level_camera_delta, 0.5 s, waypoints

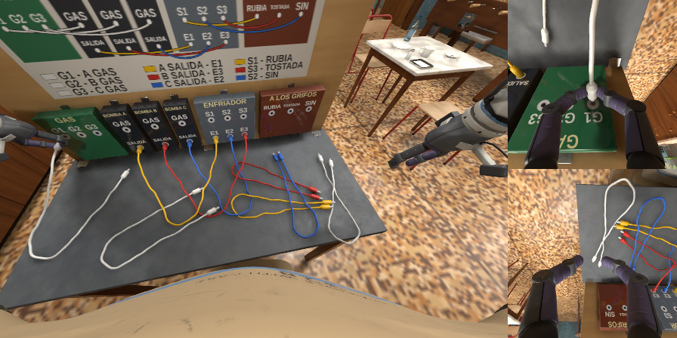R 366 326 253, -3 98 20, -99 0 -17, 27, tips 0 -22 146, 0 22 146. L -631 394 379, -7 90 43, -98 1 -17, 10, tips 0 13 145, 0 -14 146. Base. Head 0 54. Camera 567, 0 81 58, 100 0 0

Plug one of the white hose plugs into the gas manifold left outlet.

R500500500500500500501t500500500i500500500 L498498509499499500490t500488495i500520491 B500500500 E500500
